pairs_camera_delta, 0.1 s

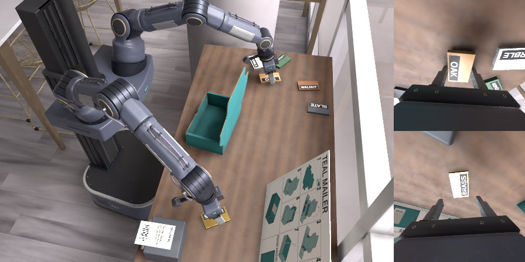R 62 252 1109, 29 52 80, -32 -74 59, 79. L 335 -248 1558, 30 57 77, -8 -79 61, 54. Base. Camera 1112, -5 -61 -79

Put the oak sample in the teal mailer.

R: position x=+0 y=+0 z=+0 | L: position x=-5 y=-31 z=-41 rotation rx=+0.0 ry=+0.2 rz=+0.2 grip=-10 | base forward=+0 left=+0 turn_left=+0.0
